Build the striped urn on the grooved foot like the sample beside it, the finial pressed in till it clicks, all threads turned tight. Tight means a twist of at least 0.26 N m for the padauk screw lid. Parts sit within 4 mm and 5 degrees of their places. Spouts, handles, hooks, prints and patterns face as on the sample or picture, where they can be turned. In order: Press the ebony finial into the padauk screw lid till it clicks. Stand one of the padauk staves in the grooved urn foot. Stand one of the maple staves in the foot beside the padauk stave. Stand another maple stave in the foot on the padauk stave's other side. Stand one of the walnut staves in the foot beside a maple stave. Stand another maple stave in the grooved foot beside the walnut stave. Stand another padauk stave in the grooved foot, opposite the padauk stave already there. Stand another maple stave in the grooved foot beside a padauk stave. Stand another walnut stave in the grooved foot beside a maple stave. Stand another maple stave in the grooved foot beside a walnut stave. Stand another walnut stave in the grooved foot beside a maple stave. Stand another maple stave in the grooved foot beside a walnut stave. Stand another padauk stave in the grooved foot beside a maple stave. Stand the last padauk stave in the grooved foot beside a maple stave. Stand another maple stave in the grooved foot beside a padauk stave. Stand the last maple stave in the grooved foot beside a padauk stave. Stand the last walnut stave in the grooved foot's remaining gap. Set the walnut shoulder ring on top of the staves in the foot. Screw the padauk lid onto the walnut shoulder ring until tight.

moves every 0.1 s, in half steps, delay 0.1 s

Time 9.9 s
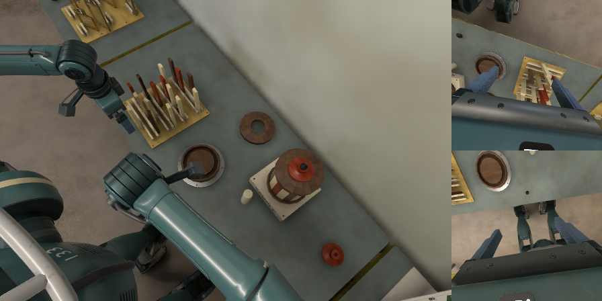C568 R468635273501600501565500424110e522579221 L425652338500600501435500576110e350595329

hold
B502502499
B506508496
B512516492
B518523488
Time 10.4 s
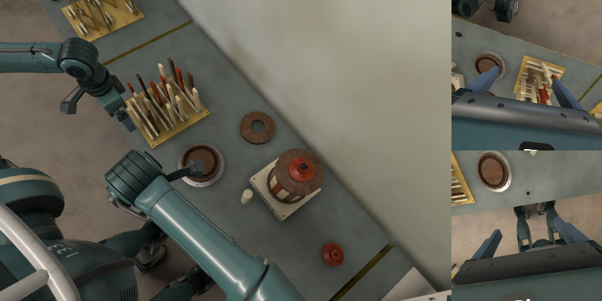C568 R468635275501600501564500424110e522579222 L426651340500600501436500576110e351595331

B522528486
B524531485
B523530485
B522527486
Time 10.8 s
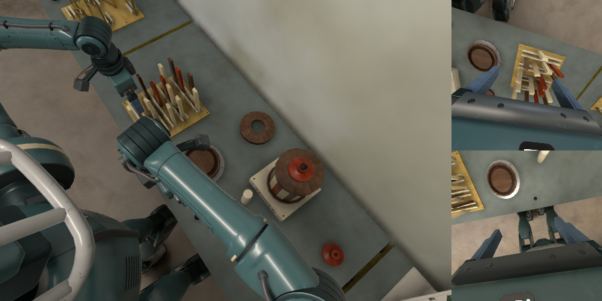C568 R470635288501600501561500421110e522579233 L431651356500600501439500579110e355595348

B517522489
B512515492
B506507496
hold
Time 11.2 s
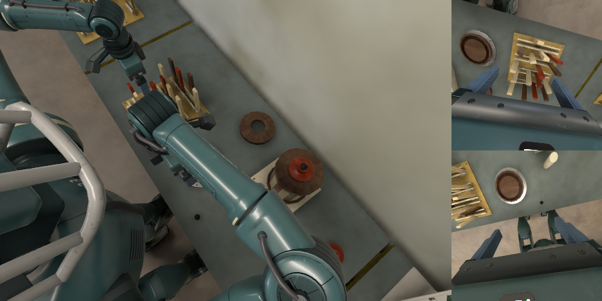C568 R471635298501600500559500419110e522579242 L435652367500600500441500581110e359595364

hold
hold
hold
R501518495500502500460
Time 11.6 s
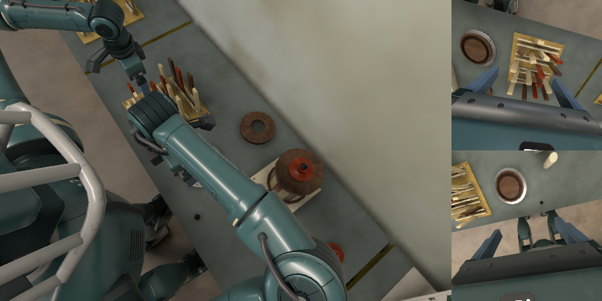C568 R472635298501600501559500419110e522579242 L435651366500600501441500581110e359595364

R503540486500506500460
R506568475500510500460
R508590467500512500460
R509600464498514501460
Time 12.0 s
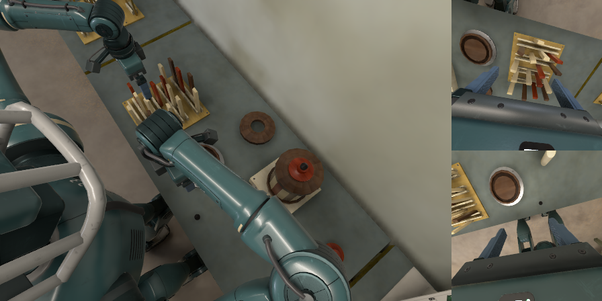C568 R473646294501600501554500416084e524582241 L435652366500600500441500581110e359595364

R509600464498514501460e519534496
R507600465500514500466e517530497
R507600465500514500500
R509600464500514500500
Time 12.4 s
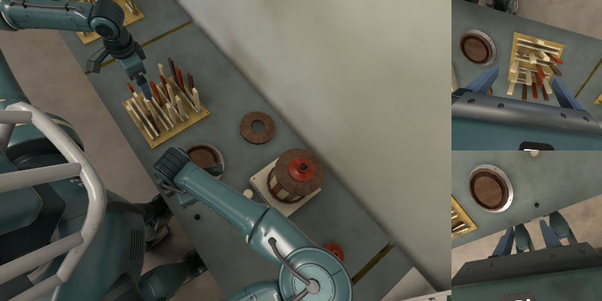C568 R475669287501600500545500411048e529590241 L435651366500600500441500581110e359595364

R509600464500514500500
R508598467500514500500
R508598470500514500500
R506584478500510500500
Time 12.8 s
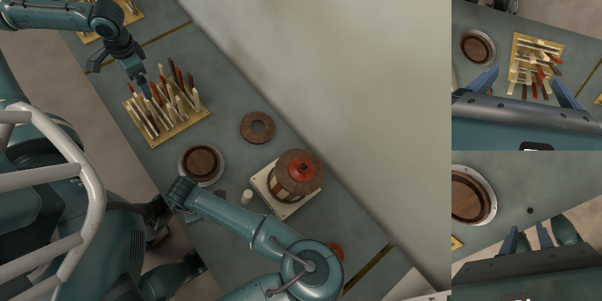C568 R477691279500600500535500406036e532601242 L435651366500600501441500581110e359595364

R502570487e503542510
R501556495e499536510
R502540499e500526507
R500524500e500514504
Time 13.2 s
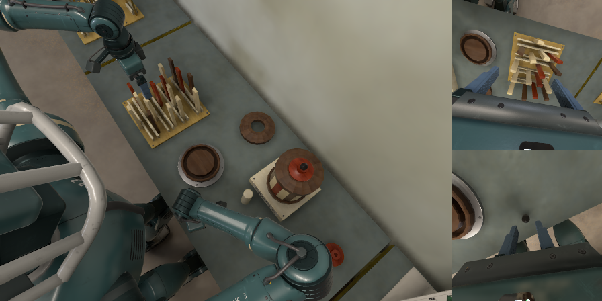C568 R477706277500600500532500405036e533612244 L435652366500600500441500581110e359595364

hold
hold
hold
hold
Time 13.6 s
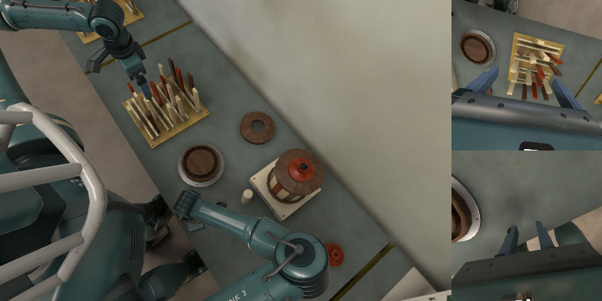C568 R477708277500600500532500405036e532614244 L435652366500600500441500581110e359595364

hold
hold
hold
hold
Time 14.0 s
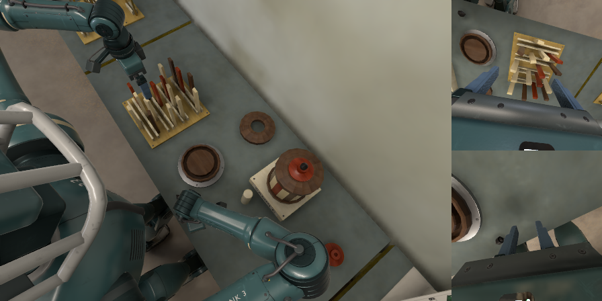C568 R477708277500600500532500405036e532614244 L435651366500600501441500581110e359595364

R492500507498514497500
R486500515493528492500
R481502523489542486500
R476502526489550481500
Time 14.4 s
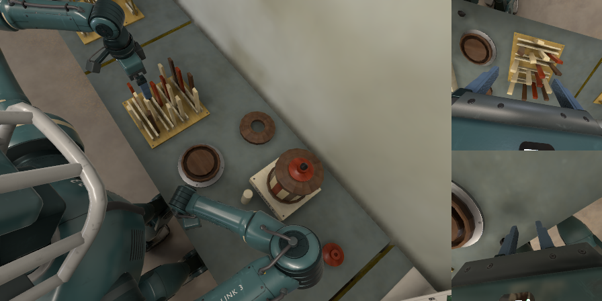C568 R475708279504600496518496402036e530615248 L435651366500600501441500581110e359595364

R472502528489554478500
R474500530491554477500
R471500529495554475500
R471500529496552474500
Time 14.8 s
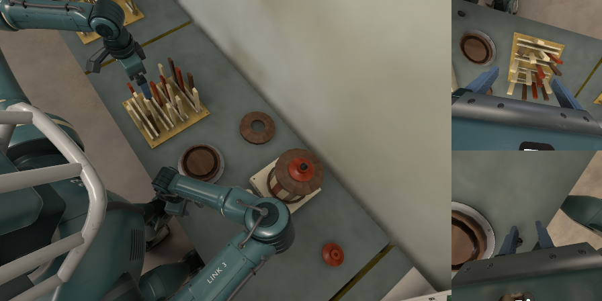C568 R469708285516597485476489404036e520619261 L435651366500600501441500581110e359595364

R472502531497554472500e442526546
R474500530500550472500e451550531
R478500522500540477500e465556516
R484500516500530481500e470538513
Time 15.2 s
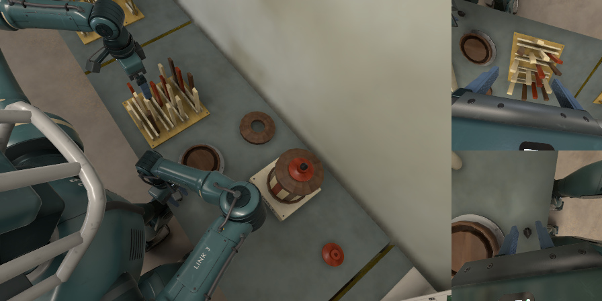C568 R463708291528593474439496420036e508626271 L435652366500600501441500581110e359595364

R492500510501516490500e481508511
Re495502503
hold
R500500500500500500500
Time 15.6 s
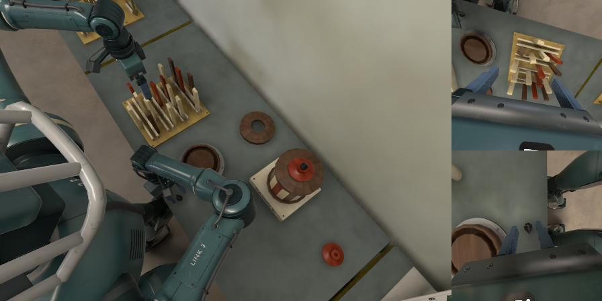C568 R462708293531591471431501427036e504630273 L435651366500600501441500581110e359595364

hold
R500502500
R497508502
R492516507e491522501
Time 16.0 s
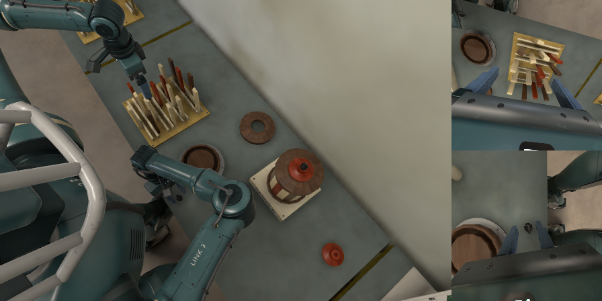C568 R462708293531591471431501428036e504631273 L435652366500600501441500581110e359595364

R492524507e492538495
R495526503
R498524501
R498520501
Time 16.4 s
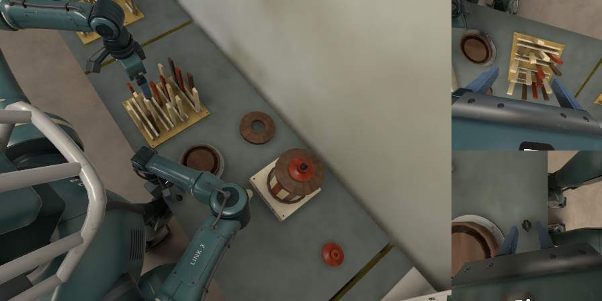C568 R460713294531591471431501427036e502637272 L435651366500600501441500581110e359595364

R500512500
R500504500
hold
hold
R500500500502500499500
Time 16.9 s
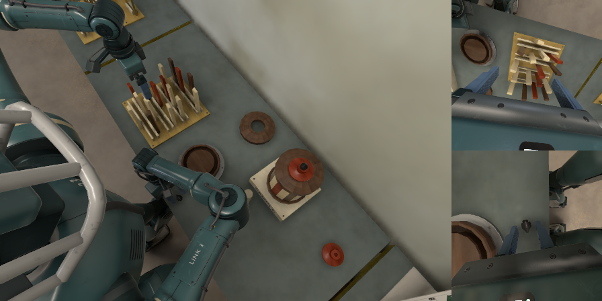C568 R460716294531591471431501427036e502638272 L435651366500600501441500581110e359595364

R502502499502500499463
hold
hold
hold
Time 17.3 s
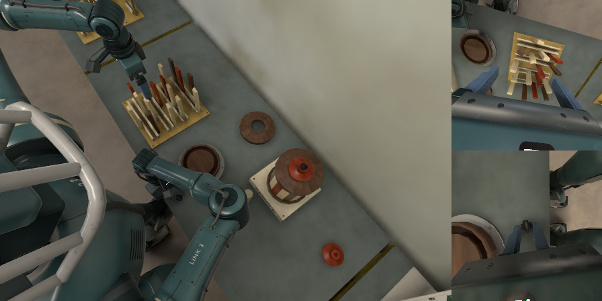C568 R461716294532591472431502427020e502638272 L435651366500600501441500581110e359595364

hold
hold
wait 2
R500482500
R505464497
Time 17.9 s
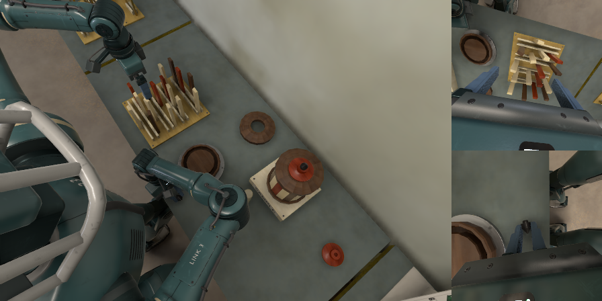C568 R461716294531591472431501427018e502638272 L435652366500600501441500581110e359595364

R521456488505502501500
R540460476513502502500
R562472463518504503500
R579484453521504504500
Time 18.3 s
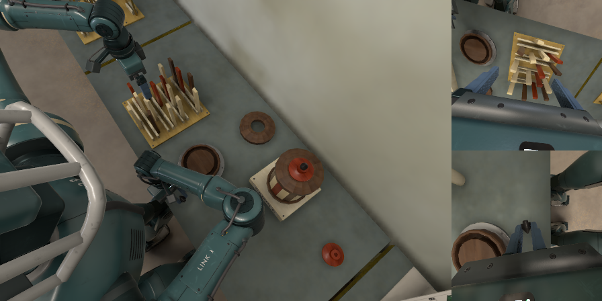C568 R467707290530593478431506428018e509632269 L435652366500600500441500581110e359595364

R583488448524504505500
R583488448525506506500
R581488449525506506500
R581488449525504506500
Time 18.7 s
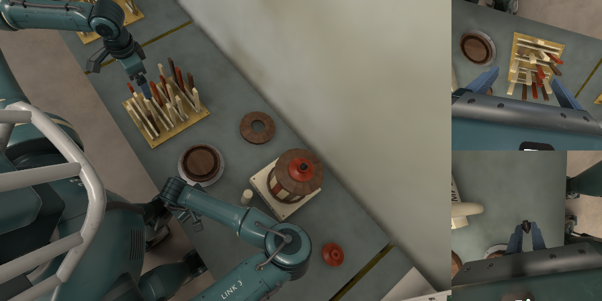C568 R485704279526597495427516433018e529625250 L435652366500600500441500581110e359595364

R582488451525504506500
R584488450525504506500
R583486448525506506500
R581486449525506506500
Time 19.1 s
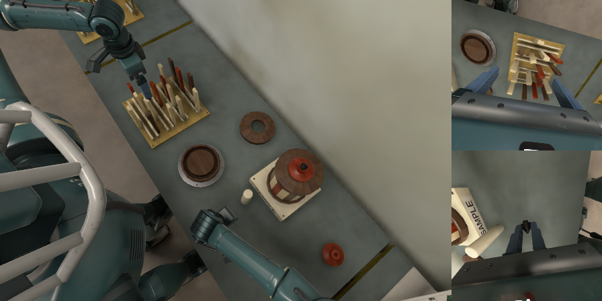C568 R503701268521597513425525439018e541619218 L435652366500600500441500581110e359595364

R582488454526506508500e479498317
R586488456526506508500e455508322
R592490459528510509500e438508341
R591492465529510510500e433506372
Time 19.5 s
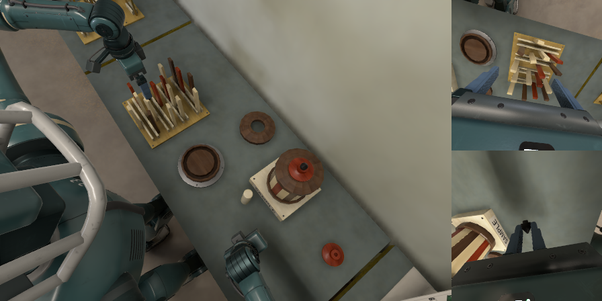C568 R521698258516594531420531448018e537618179 L435652366500600500441500581110e359595364

R591494469529510513500e437508402
R590496475530512515500
R585500482530512515500
R582500486530512515500
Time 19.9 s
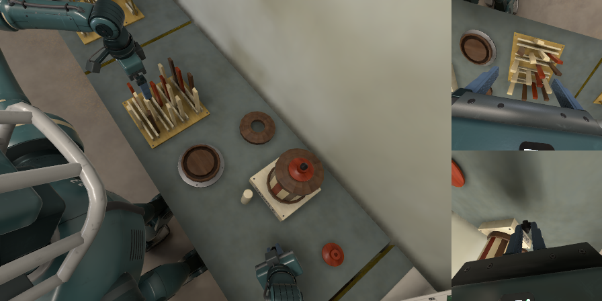C568 R541697251510586550413532462018e524619157 L435652366500600500441500581110e359595364

R578500491528512516500
R578502493526512517500
R574504495526512517500e507516512
R572504496527512519500e512526516 Le498502501
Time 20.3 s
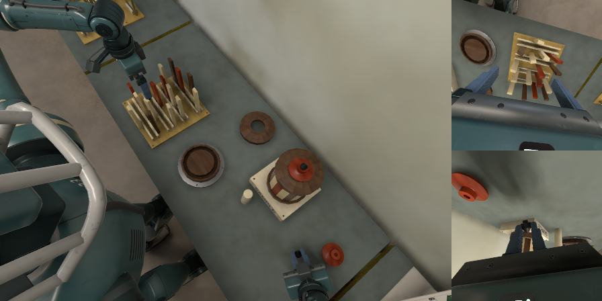C568 R558697249505575566407527477018e522620155 L435651366500600501441500581110e359595364

R572504499527510521500
R574502500527510521500
R574502500528510520500
R573502498528508520500
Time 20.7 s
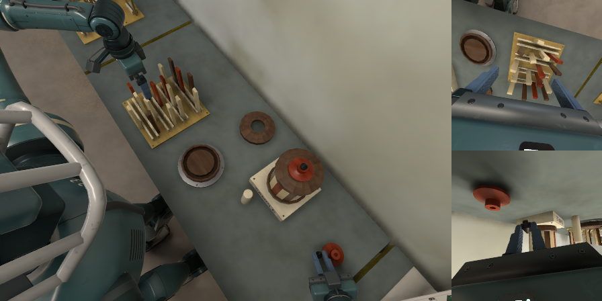C568 R574698248500560580402515488018e525626160 L435652366500600501441500581110e359595364

R571504497526508520500
R568508497523508519500
R547518497515506514500
R522526498506502506500
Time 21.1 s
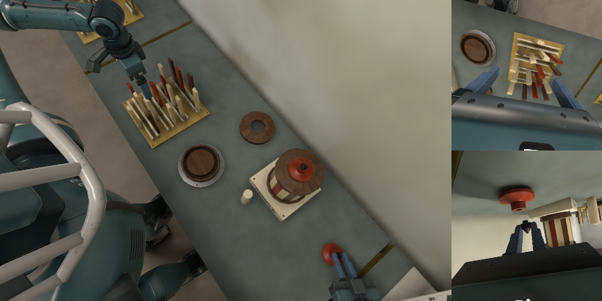C568 R589700248496543590400502495018e531636172 L435652366500600501441500581110e359596364

R508520498
R502508499500500500500
hold
hold
R499506503501500502500
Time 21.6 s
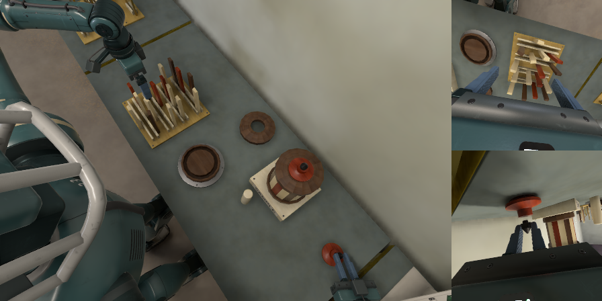C568 R590703248496542591400501495018e532640177 L435651366500600501441500581110e359595364

R496510505503500501500
R496512505503500501500
R498512501
R500512500
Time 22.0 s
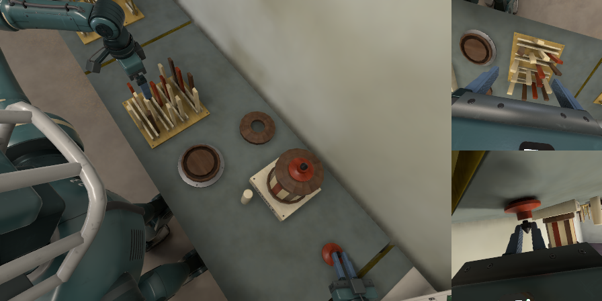C568 R590705248496541591400500495018e532642178 L435652366500600501441500581110e359595364

R499512503
R499512503
R499516503
R499516503
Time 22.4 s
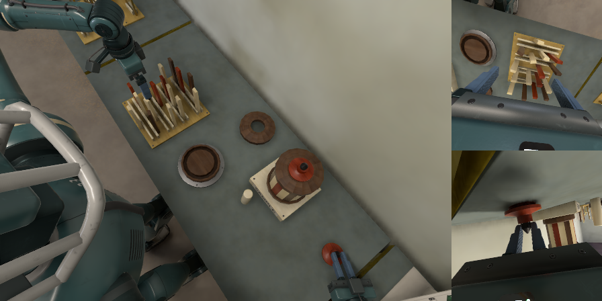C568 R590706248496540592400500495018e532644179 L434651366500600501441500581110e359595364

hold
R500516500
hold
hold
R500510500
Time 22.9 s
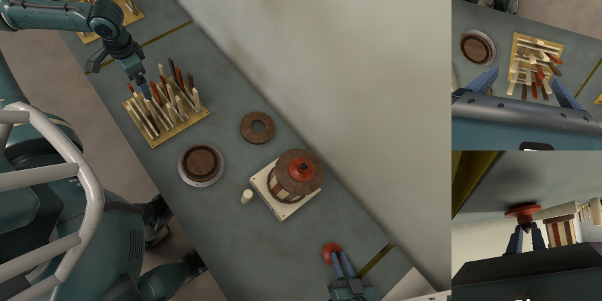C568 R590706248495539592400500495018e532644180 L434652366501600501441500581110e359595364

R500504500
R500496500
R500490500
hold
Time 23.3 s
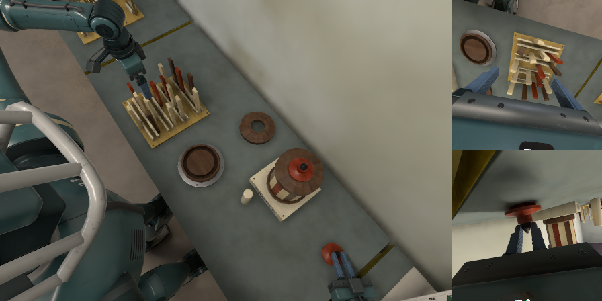C568 R590706248496541591400500495018e532643179 L435652366500600500441500581110e359596364

hold
hold
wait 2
R500504500
R500508500500500500529
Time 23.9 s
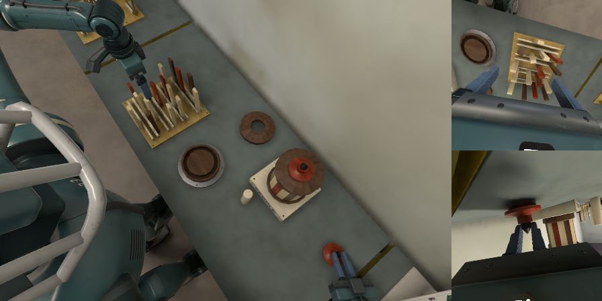C568 R590705248496541591400500495018e532642178 L435651366500600501441500581110e359595364

R500506500
hold
hold
hold
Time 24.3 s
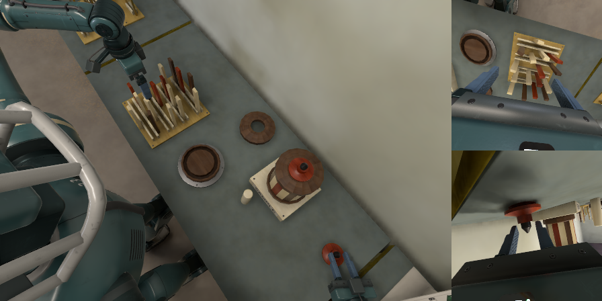C568 R590706248496541591400500495040e532643179 L435651366500600501441500581110e359595364

hold
R500498500
R500488500498498497500
R500478500492496491500
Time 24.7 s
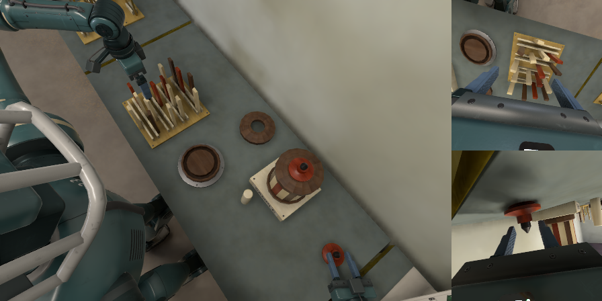C568 R590705248496541591400500495047e532643178 L435651366500600501441500581110e359595364

R500482500482490481500
R499492503469484472500
R499498503463480466500e510452494
R500498500463476466500
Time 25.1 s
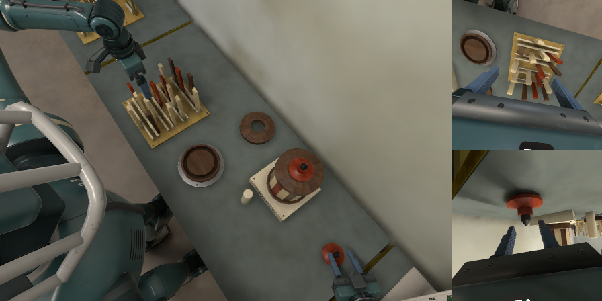C568 R590702249496556582402515485047e532636175 L435651366500600501441500581110e359595364

R500498500463474469500
R500500500462472471500
R500498500463470473500
R500496500462470476500
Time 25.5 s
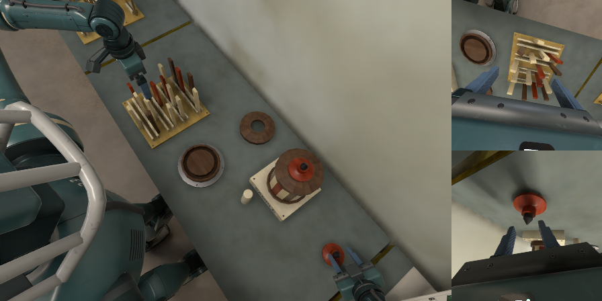C568 R590702249497578563413529460047e535627176 L435652366500600501441500581110e359595364

R501496497462468479500
R501496497463464480500
R501496497462464483500
R499496498461464486500e516472546
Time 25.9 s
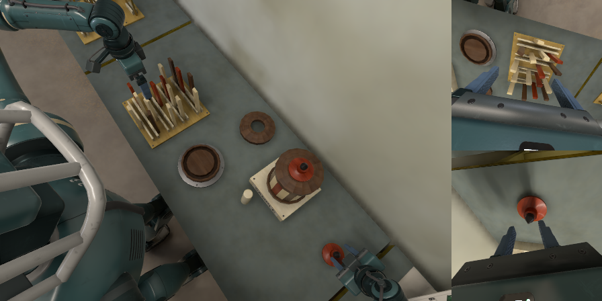C568 R590701248498593537432526432047e538621182 L435652366500600501441500581110e359595364

R501494497462464488500
R502492496462462490500
R501494497466468494500
R499496498475474496500
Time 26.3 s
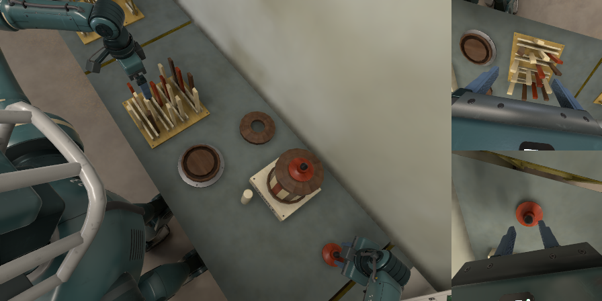C568 R590700248500600509455508411047e541616193 L435651366500600501441500581110e359595364

R499496498486484499500
hold
hold
R500502500
hold
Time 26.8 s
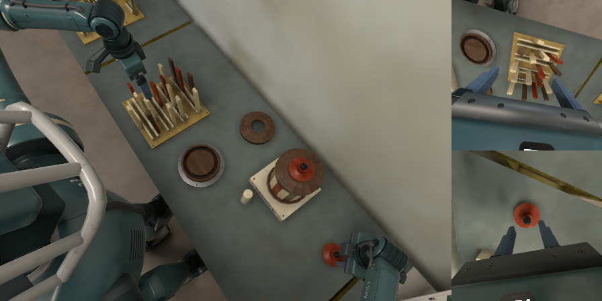C568 R590699247500600500464500407047e541615198 L435651366500600501441500581110e359595364

hold
hold
L503500505501500497500
L510500513505502492500
L519500524507502489500e496498498
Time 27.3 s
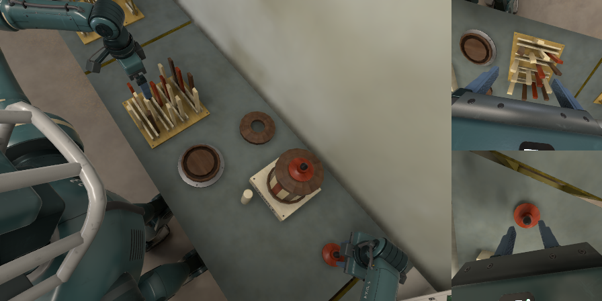C568 R590699247500600500464500407047e541615198 L435651367501600501441500581110e359596364

L524500532512502486500e495494496
L530498543517504481500e492506498
L536494553519506477500e491516501
L542490563523508472500e490514499
